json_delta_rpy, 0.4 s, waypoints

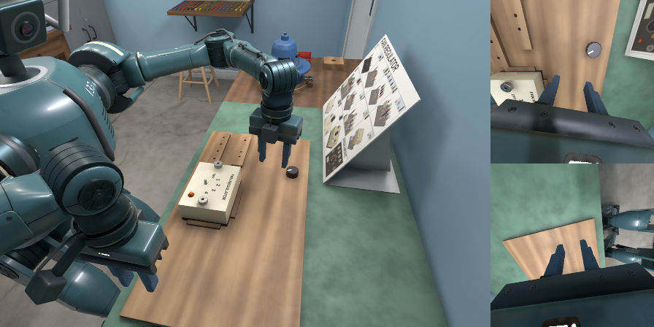R 351 -247 142, 0 0 -100, -100 2 0, 30. L 509 118 98, -1 -2 -100, 97 -24 0, 47. Base. Camera 560 -424 548, -17 74 -65, 98 20 -3

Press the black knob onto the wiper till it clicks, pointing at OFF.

{"right": {"position": {"x": -0.3, "y": 0.0, "z": -0.6}}, "left": {"position": {"x": 41.3, "y": 41.7, "z": -33.9}, "rotation": {"roll": 0.4, "pitch": 0.0, "yaw": 35.8}}, "base": {"forward": -0.2, "left": 0.0, "turn_left": 0.0}}
